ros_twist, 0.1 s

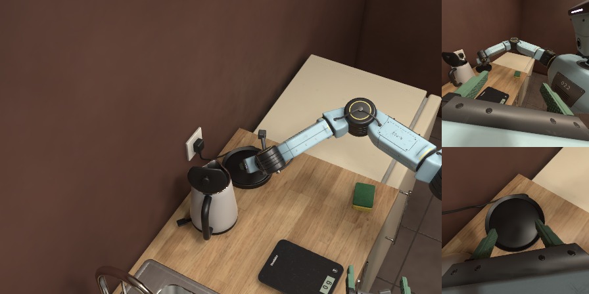R 476 -630 90, 5 -66 -75, -99 -11 3, 80. L 397 45 417, -37 -89 -25, -90 41 -16, 110. Camera 864 627 1619, -14 -66 -74, -97 25 -4

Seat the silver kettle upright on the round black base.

right_twist: {linear: {x: -0.031, y: 0.135, z: 0.057}, angular: {x: -0.17, y: 0.07, z: 0.70}}
right_gripper: {position: 0.080}
left_twist: {linear: {x: 0.000, y: 0.000, z: 0.000}, angular: {x: 0.00, y: 0.00, z: 0.00}}
left_gripper: {position: 0.110}
